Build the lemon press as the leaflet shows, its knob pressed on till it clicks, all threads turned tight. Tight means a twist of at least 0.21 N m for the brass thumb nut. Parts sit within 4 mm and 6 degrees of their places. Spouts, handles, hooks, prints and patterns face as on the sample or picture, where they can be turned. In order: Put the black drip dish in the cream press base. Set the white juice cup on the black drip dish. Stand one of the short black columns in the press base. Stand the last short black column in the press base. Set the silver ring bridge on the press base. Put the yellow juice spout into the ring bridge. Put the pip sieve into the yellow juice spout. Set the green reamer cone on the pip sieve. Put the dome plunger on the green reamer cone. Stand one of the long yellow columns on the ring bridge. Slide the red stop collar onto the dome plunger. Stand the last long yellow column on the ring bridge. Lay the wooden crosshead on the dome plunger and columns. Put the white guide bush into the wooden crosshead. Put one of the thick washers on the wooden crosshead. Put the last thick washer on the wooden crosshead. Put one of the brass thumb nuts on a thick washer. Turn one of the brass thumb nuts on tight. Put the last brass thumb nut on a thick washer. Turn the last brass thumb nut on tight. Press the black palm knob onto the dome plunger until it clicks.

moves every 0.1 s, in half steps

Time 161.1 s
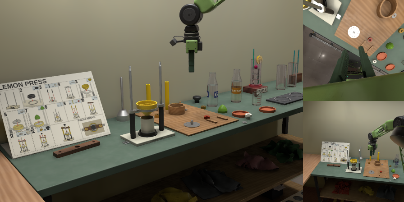C515 R540578640500600500509500600027e635453610

R504614502
R502614500
R500614500
R500614500
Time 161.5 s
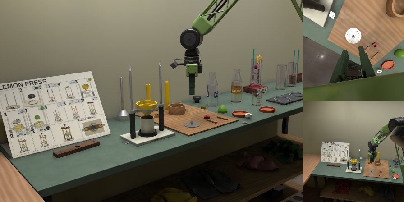C515 R540603640500600500509500600027e623459614

R500608500
R500598500
R500576500
R500548500
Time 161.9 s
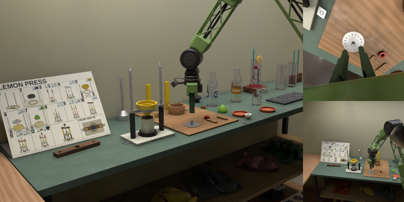C515 R541621640500600500509500600027e610467618

R500520500
R500506500
hold
hold
R500512500
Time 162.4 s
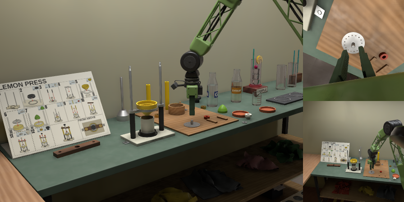C515 R541623640500600500509500600027e608468619

R500528498
R498546500
R500552500
R500544500
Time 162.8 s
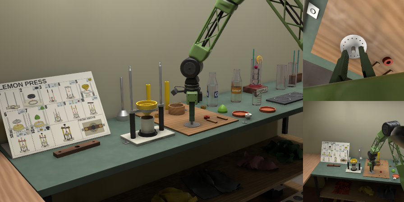C515 R540631640500600500509500600027e602472620

R500526498
R500510500
hold
hold
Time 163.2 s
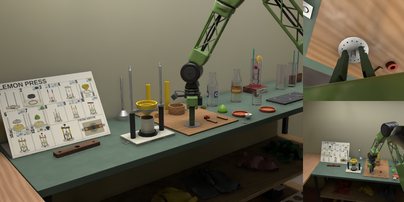C515 R541635640500600500509500600027e600474621

hold
R500500500500500500481
hold
hold
hold
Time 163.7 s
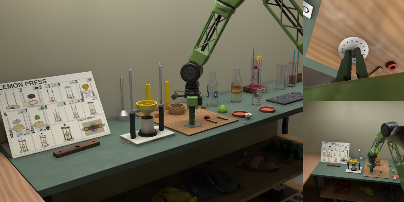C515 R541635640500600500509500600012e600474621

hold
hold
R500498500500500500497
R500486500500500500497
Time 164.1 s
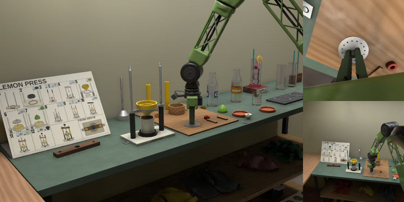C515 R541635640500600500509500600011e600474621

R500468500500500500497
R500438500500500500497
R500412500500500500497
R502396498500500500497
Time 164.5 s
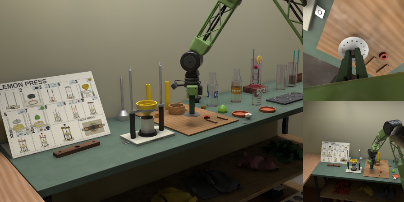C515 R541620640500600500509500600011e608468619

R500392500500500500497
R500390500500500500497
R500388500500500500497
R500390500500500498497
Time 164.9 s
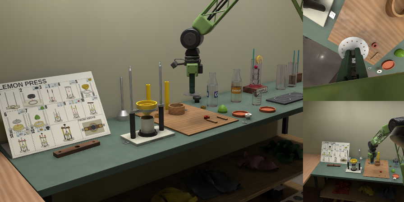C515 R541596640500600500509500600011e623459614

R498390500500500498497
R498390500500500500497
R500390500
R496392498
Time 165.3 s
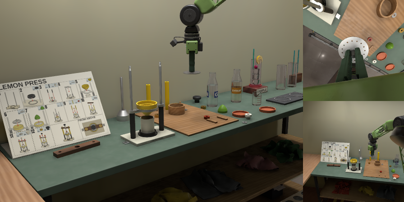C515 R541573640500600500509500600011e635453610

R488392493500500500497
R477394486500500500497
R465400480
R446414470500500500497
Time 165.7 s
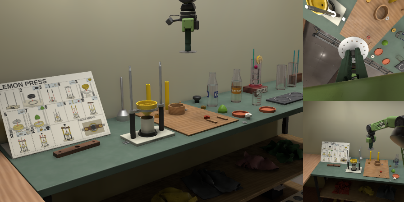C515 R535550636500600500509500600011e641450607

R430430461
R417452452498500500497
R409472448
R403494446500500500500
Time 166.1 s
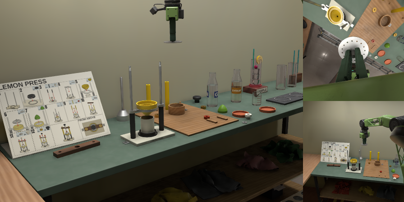C515 R517541626500600500509500600011e631454604

R403510446
R407532448
R415550452
R431572459
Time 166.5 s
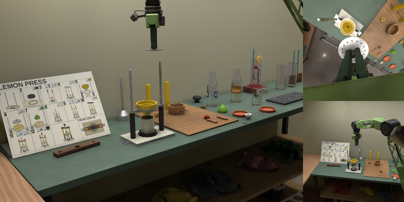C515 R499548615500600500509500600011e613463601

R446588468
R463600480
R477606486
R489608491
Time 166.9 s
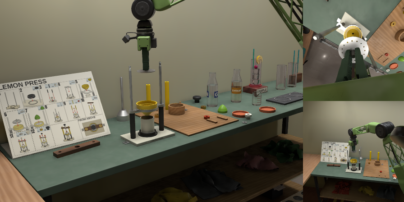C515 R491570611500600500509500600011e602470600

R496608496
R500606500
R500594502500500500497
R500570500500500500497
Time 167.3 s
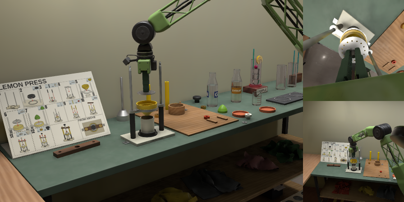C515 R491591611500600500509500600011e594475600

R500544500500500500497
R502518500
hold
R500500500
hold
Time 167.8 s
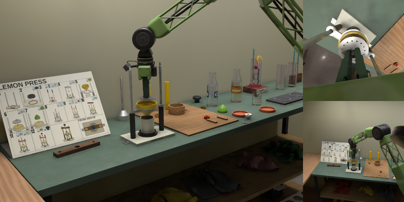C515 R491595611500600500509500600011e592477601

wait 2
R500510500
R500522500
R500532500
R500530500
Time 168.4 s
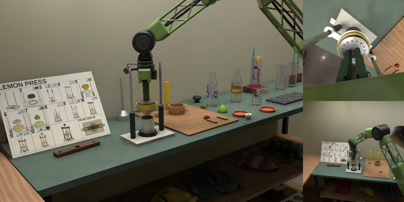C515 R491599611500600500509500600011e591478601

R500524500
R500514500
R500506500
hold
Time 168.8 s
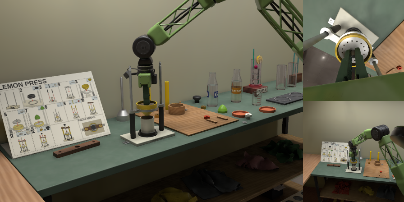C515 R491603611500600500509500600011e589479601

hold
hold
R500500500500500500510
R500500500500500500508
hold
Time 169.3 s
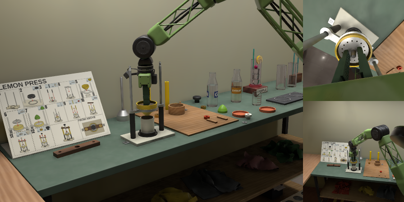C515 R491603611500600500509500600019e589479601

hold
hold
hold
R500484500
R500466500
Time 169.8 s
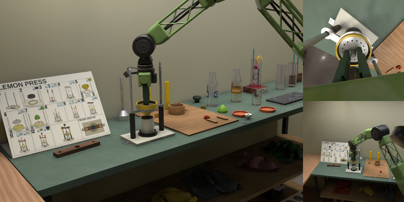C515 R491601611500600500509500600019e590479601

R502434500
R500412500
R500394500
R500390500500500500540
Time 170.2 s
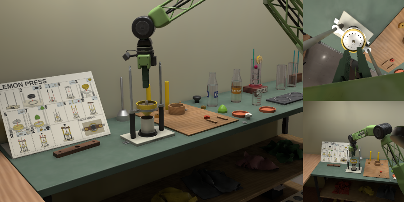C515 R491582611500600500509500600019e596474600

R504386500500500500540
R508388503500500500540
R520392507500500500535
R533404514
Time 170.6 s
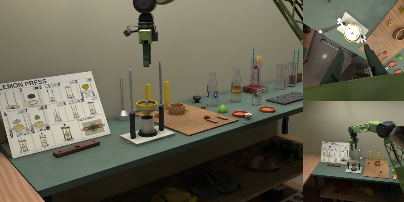C515 R494558612500600500509500600060e605468600

R557430522
R574462527
R590498532
R596526536
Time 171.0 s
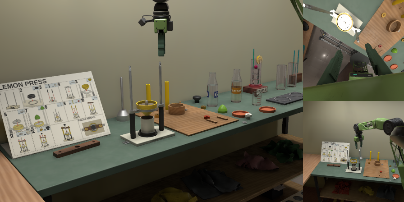C515 R511552618499600500509500600061e619459601

R596546536
R594554536
R590560536
R588560540
